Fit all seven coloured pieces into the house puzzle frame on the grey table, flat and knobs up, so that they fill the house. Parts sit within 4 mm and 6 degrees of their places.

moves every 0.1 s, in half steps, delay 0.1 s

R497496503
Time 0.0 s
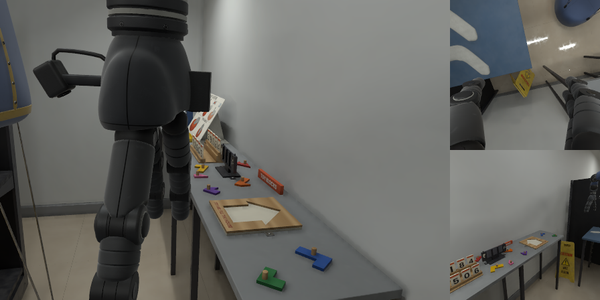C515 R489541317501600500503500600152t500408677i515590678m485590678e386412310

R497496503 B502502504
B509507516
B517514531
B524520544
B530526556
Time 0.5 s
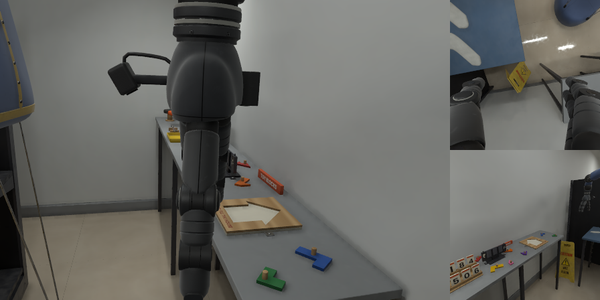C515 R514541345501600501492499600152t500408677i515590678m485590678e409412324

B534529564
B537532569
B537532569
B535530566
B531527559
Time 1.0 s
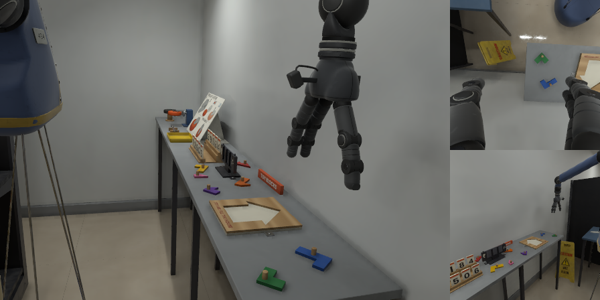C515 R561541417500600500467500595152t500408677i515590678m485590678e462411369

B526522549
B519516535
B511509519
hold
hold
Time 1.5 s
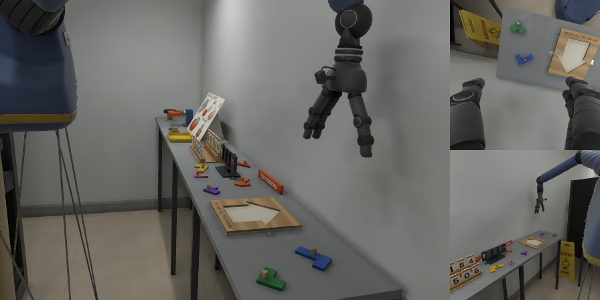C515 R572541445500600500459500591152t500408677i515590678m485590678e482412393

hold
hold
hold
hold
hold
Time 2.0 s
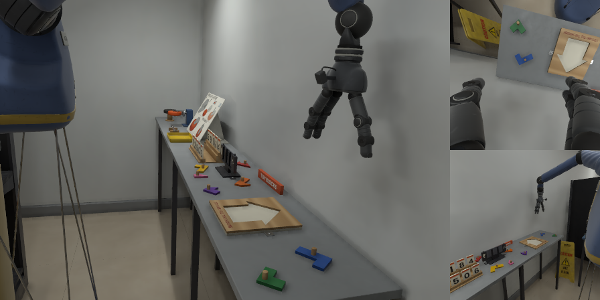C515 R573541445500600500459500591152t500408677i515590678m485590678e483412394

hold
R474514481500494500500t500504500i500496500m500496500
R450532463500488500500t500512500i500488500m500488500
R433546446501484498500
R423556437501478498500t500510499i500489499m500489499
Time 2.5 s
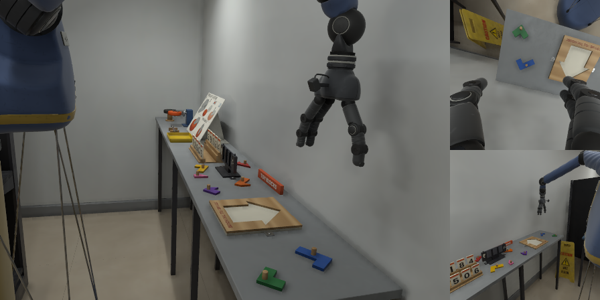C515 R564548437501600500452500588139t500418677i515580679m485580679e477415384

R415562433501472498500t500508499i500489499m500489499
R415562433501470498500t500507500i500489500m500489500
R421556438500472500500t500506500i500488500m500488500e446562422
R424554441502472501500t500506500i500487500m500487500e445564429
R432548447502474501500t500507500i500488500m500488500e449552443
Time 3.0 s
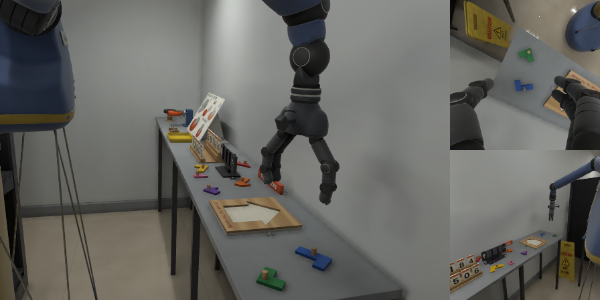C515 R541567418501600503428499570108t500430677i515561678m485561678e460430361

R437546451500476500500t500508500i500488500m500488500e459510468
R438542452500476500500t500509500i500488500m500488500e474460496
R433544446500474500500t500509500i500488500m500488500e486432517
R424552441500470500500t500509500i500488500m500488500e482450508
R429564445501468498500t500510500i500488500m500488500e482496490
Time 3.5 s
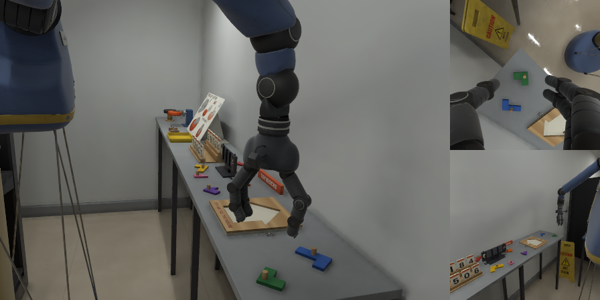C515 R525580404501600503414499551081t500442677i515545678m485545678e452422359

R443578459503470500500t500510500i500488500m500488500e494532482
R474566491503476500500t500511500i500488500m500488500
R512538523500482500500t500512500i500488500m500488500
R536512544500486500500t500512500i500488500m500488500
R538508551500486500500t500512500i500495500m500495500
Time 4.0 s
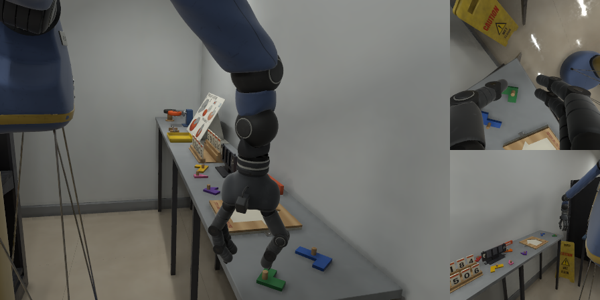C515 R522594404500600505405498531046t500458677i515527678m485527678e455432357

R536506547501488498500t500512500i500495500m500495500e540538515
R536504541501490498500t500512500i500497500m500497500e540526521
R534502540501490498500t500505500i500499500m500499500e534532516
R528502535500492500500t500502499i500496499m500496499e533524517
R519500527t500505500i500499500m500499500e530508520
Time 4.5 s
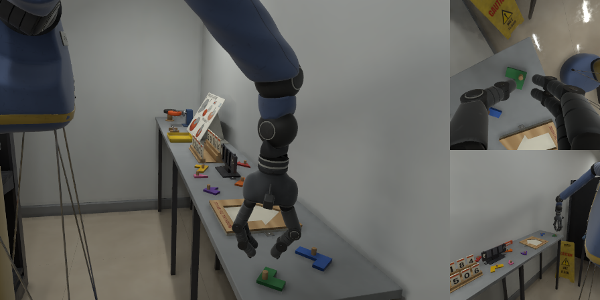C515 R532597415499600505402497521029t500471677i515523678m485523678e465439362

R508498515501498498500t500503500i500498500m500498500e517500514
Rt500505499i500497499m500497499e503504503
Rt500502500i500500501m500500501
Rt500503500i500499500m500499500
Rt500501501i500502501m500502501
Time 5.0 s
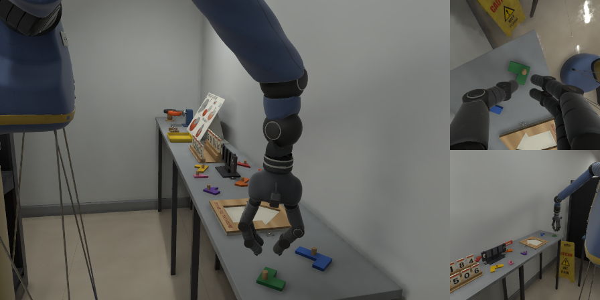C515 R533597417499600506402498521021t500477676i515521678m485521678e466438364

Ri500501500m500501500
R499496502
hold
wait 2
R496494502
R496492502
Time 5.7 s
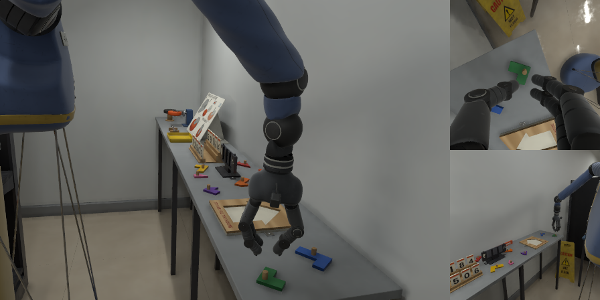C515 R533597417499600506402498521022t500477677i515522678m485522678e466438364

hold
hold
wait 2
R494496500
R494496498 B501500501
R493496496 B502500502
